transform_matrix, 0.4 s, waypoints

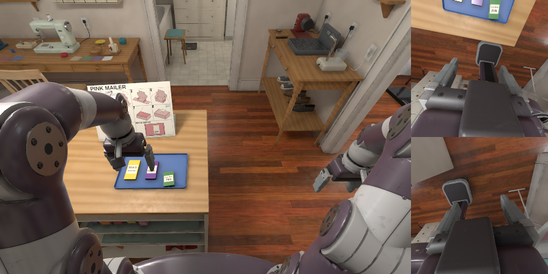R 342 -412 1118, 0 0 -100, 0 -100 0, 94. L 376 214 1190, 0 0 -100, 0 -100 0, 94. Base. Head 0 47. Camera 21 -2 1699, 68 0 -73, 0 -100 0
right matrix: 1.000 0.000 -0.002 0.342 0.000 -1.000 0.002 -0.412 -0.002 -0.002 -1.000 1.118; gripper: 0.094
left matrix: 1.000 0.000 -0.002 0.376 0.000 -1.000 0.002 0.214 -0.002 -0.002 -1.000 1.190; gripper: 0.094
base: 0.000 0.000 0.000
head: -0.001 0.821

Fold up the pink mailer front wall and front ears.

right matrix: 1.000 0.000 -0.002 0.342 0.000 -1.000 0.001 -0.411 -0.002 -0.001 -1.000 1.119
left matrix: 1.000 0.000 -0.002 0.376 0.000 -1.000 0.001 0.215 -0.002 -0.001 -1.000 1.190
base: 0.001 0.022 0.000
head: 0.001 0.821
